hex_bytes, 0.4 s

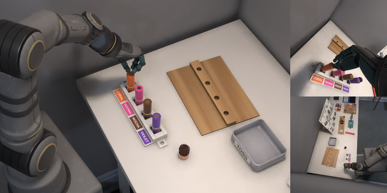R -33 1000 845, 0 100 0, 98 0 22, 2, tips 13 33 105, 20 47 106, 6 47 106. Base. Camera 1107, 1 80 60, 100 -1 0

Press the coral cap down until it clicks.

7F880283C800800800FFF8018587DE7F77CC7EC7F47D67EA800800800
